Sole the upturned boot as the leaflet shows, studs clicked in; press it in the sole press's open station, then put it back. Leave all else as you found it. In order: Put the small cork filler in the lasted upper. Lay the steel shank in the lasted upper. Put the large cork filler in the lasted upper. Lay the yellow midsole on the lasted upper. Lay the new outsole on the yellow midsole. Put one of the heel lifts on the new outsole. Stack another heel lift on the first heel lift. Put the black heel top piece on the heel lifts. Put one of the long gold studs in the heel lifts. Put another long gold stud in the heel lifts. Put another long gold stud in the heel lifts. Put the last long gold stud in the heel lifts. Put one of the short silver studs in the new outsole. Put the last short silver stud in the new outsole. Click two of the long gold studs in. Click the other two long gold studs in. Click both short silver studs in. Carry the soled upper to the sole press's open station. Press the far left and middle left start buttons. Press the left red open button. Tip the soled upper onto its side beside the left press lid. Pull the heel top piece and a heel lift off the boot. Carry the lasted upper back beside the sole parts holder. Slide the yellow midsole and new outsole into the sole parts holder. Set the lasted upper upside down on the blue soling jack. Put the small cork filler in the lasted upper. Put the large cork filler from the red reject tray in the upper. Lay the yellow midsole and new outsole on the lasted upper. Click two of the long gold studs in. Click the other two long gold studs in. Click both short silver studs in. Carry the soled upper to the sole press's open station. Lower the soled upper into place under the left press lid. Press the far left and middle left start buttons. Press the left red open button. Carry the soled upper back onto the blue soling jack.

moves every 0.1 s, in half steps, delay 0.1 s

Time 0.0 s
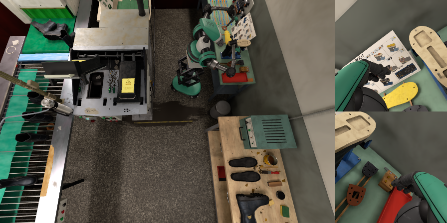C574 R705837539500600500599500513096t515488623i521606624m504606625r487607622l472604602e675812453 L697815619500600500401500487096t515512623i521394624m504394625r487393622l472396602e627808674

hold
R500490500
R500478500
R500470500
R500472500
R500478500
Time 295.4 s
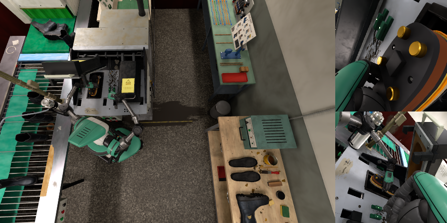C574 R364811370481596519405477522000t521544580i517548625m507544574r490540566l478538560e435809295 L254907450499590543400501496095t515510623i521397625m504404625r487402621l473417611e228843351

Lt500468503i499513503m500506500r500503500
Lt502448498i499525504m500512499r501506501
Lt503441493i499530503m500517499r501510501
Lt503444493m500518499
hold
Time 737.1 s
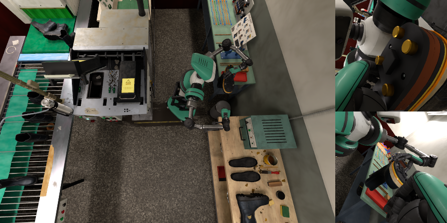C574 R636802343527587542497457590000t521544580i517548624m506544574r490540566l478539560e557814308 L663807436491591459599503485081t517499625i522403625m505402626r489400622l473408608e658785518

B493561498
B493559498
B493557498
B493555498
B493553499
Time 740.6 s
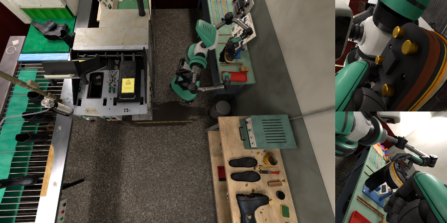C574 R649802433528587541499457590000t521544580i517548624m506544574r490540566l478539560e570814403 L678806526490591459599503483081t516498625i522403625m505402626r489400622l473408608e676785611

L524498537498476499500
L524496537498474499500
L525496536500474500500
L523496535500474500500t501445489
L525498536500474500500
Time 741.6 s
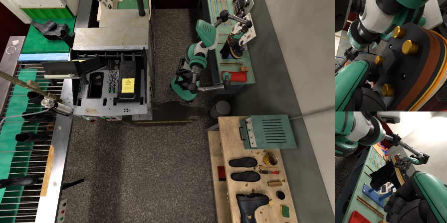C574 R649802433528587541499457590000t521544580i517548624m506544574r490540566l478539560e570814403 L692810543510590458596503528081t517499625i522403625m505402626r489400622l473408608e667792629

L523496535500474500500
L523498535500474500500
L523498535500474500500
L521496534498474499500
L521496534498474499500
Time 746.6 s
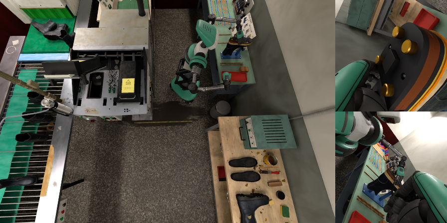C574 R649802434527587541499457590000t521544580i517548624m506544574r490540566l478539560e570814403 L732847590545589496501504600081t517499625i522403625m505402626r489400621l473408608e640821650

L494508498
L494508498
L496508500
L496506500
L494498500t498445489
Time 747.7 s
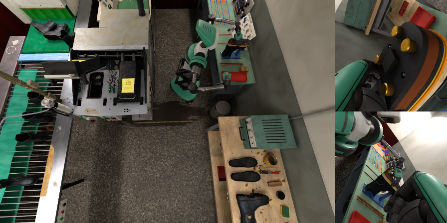C574 R649802433528587541499457590000t521544580i517548624m506544574r490540566l478539560e570813403 L732853589545589496501504600081t518499625i521403625m505402626r488401622l473408608e639822651

L499502502t501501500m500499500r500499500
Lt501501500i500498500m500498500r500498500l500498499
Lt501501500i500498500m500498500r500497500l500497499
Lt500506500i500496500m500494500r500495500l500494497
Lt498511498i500496500r500495500l499490495
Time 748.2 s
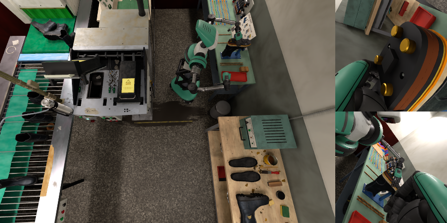C574 R649802433528587541499457590000t521544580i517548624m506544574r490540566l478539560e570814403 L732853589545589496501504600089t519503624i521398624m505399626r488397621l473405607e639822651

Lt497509499i501496499m499496500
Li501498499
hold
hold
Li500501500
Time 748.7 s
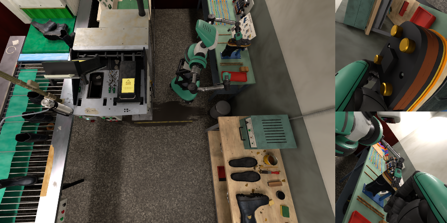C574 R649802433528587541499457590000t521544580i517548624m506544574r490540566l478539560e570814403 L732853590545589496501504600096t516513623i521393623m504394626r488393621l472397603e639822651

Li500503501
Li500505502
Li500506502
Li500507502
Li500507502
Li500506502
Li500506501
Lt499499500i500506501
hold
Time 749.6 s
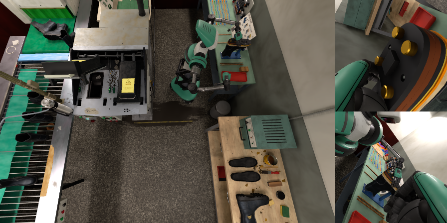C574 R649802433528587541499457590000t521544580i517548624m506544574r490540566l478539560e570814403 L732853589545589496501504600096t515513623i521402626m504394626r488393621l472397603e639822651

Li500505501
hold
Li500505501
Lt501500500i500505501
hold
Li500505501
hold
Li500505501
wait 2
Li500504501
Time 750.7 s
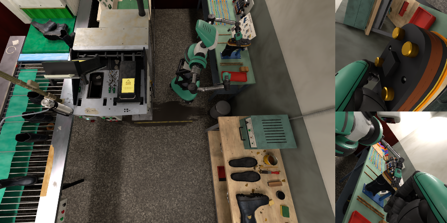C574 R649802433528587541499457590000t521544580i517548624m506544574r490540566l478539560e570814403 L732853589545589496501504600096t515513622i521406627m504394626r488393621l472397603e639822651

Lt500499500i500503501
Lt500498500
Lt500497501i500503501
Lt500496501i500502501
Li500502500
Li500503500
Li500504500
Li501502500
Li501501500
Li501500500
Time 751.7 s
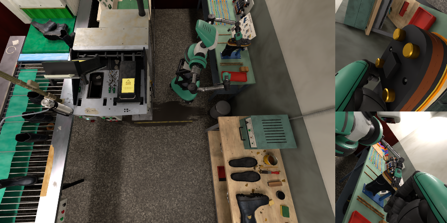C574 R649802433528587541499457590000t521544580i517548624m506544574r490540566l478539560e570814403 L732852589545589495501504600096t515511623i521400626m504394626r488393621l472397603e639822651

Li500499499
Li500499499
Li500498499
Li501498499
Li501497499
Lt500498500i501497499
Li501497499
Li501497499
hold
Li500497499
hold
L500498500
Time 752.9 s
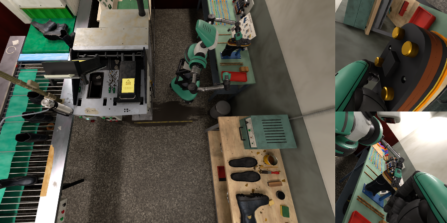C574 R649802433528587541499457590000t521544580i517548624m506544574r490540566l478539560e570814403 L732853590545589496501504600096t515509623i521394624m504394626r488393621l472397603e639822651

L501486498
L501470498
L500456500t500502501
L500446500t500503500i500501500
L500430500t500503500
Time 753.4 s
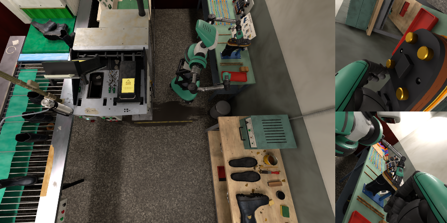C574 R649802433528587541499457590000t521544580i517548624m506544574r490540566l478539560e570814403 L732847590545589496501504600096t515510623i521393624m504394626r488393621l472397603e639821650

L500416500
L496410511
L489418528
L476440559
L466462585
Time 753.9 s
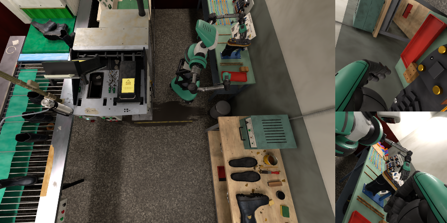C574 R649802433528587541499457590000t521544580i517548624m506544574r490540566l478539560e570814403 L731826593546589496501503600096t515512623i521394624m504394626r488393621l472397603e642817650

L460478600
L461484599e468526509
L467488584499500502500
L476492561
L487494533
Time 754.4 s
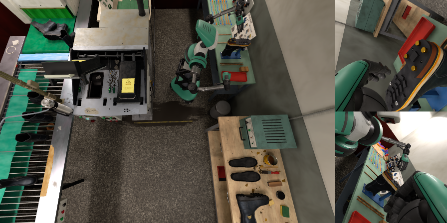C574 R649802433528587541499457590000t521544580i517548624m506544574r490540566l478539560e570814403 L722821616546589495501505600096t515512623i521394624m504394626r488393621l472397603e635824651

hold
hold
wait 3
L502500501
hold
L502500501
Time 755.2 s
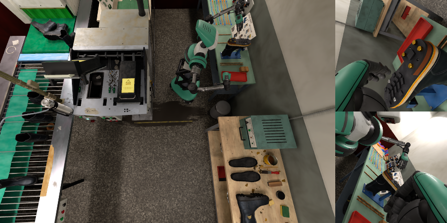C574 R649802433528587541499457590000t521544580i517548624m506544574r490540566l478539560e570814403 L721820619545589496501504600096t515512623i521394624m504394626r488393621l472397603e635825652

hold
hold
hold
hold
hold
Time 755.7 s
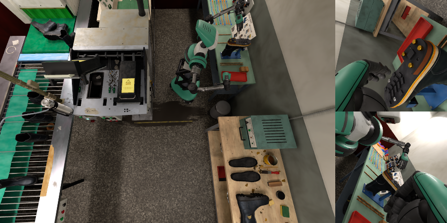C574 R649802433528587541499457590000t521544580i517548624m506544574r490540566l478539560e570814403 L721820619545589496501504600096t515512623i521394624m504394626r488393621l472397603e635824652

hold
hold
hold
hold
hold
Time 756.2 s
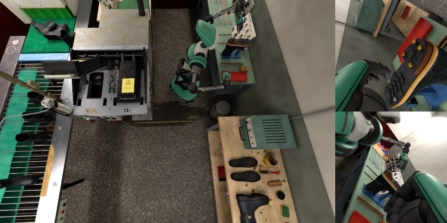C574 R649802433528587541499457590000t521544580i517548624m506544574r490540566l478539560e570814403 L721820619545589496501504600096t515512623i521394624m504394626r488393621l472397603e635824652

done
